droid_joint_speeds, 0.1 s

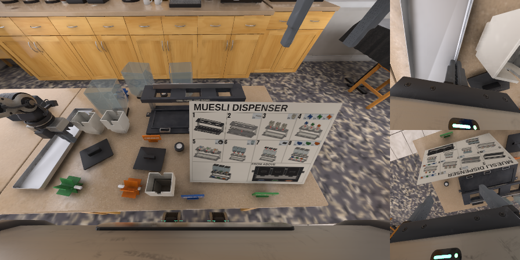R joints 146 46 -120 101 -52 97 -133, 387 -229 1197, 0 0 -100, 0 100 0, 110. L joints 89 71 -123 71 -78 58 -6, 406 533 812, 0 -1 -100, -3 -100 1, 3. Torso joints 429. Base. Head 0 54. Camera 113 1 1292, 58 0 -81, 0 -100 0

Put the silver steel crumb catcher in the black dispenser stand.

[0.00, -0.01, 0.00, -0.01, 0.00, 0.00, 0.00, 0.00, 0.50, 0.30, 0.18, 0.33, -0.27, 0.62, 0.11, 1.00, 0.000, 0.000, 0.000, 0.00, 0.00, 0.00]
